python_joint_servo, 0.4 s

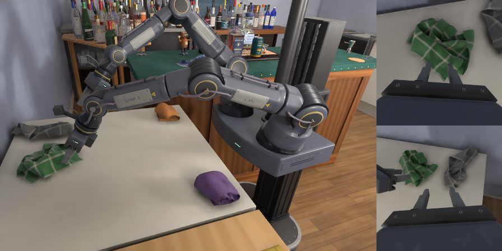R joints 9 41 8 80 -25 21 -6, 691 -232 901, 62 16 -77, 24 -97 0, 51. L joints -19 80 -2 34 -21 41 5, 761 -55 811, 51 -20 -84, -37 -93 0, 41. Torso joints 444. Base. Camera 685 681 1301, -37 -79 -49, -91 40 4
right.servo_j([0.154, 0.718, 0.136, 1.393, -0.430, 0.374, -0.105])
right.gripper.move(0.051)
left.servo_j([-0.337, 1.397, -0.026, 0.591, -0.375, 0.710, 0.093])
left.gripper.move(0.041)
torso.move(0.444)
base.move(0.000, 0.000, 0.000)

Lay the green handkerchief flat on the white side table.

right.servo_j([0.154, 0.718, 0.136, 1.393, -0.430, 0.375, -0.105])
left.servo_j([-0.333, 1.414, -0.028, 0.583, -0.375, 0.700, 0.093])
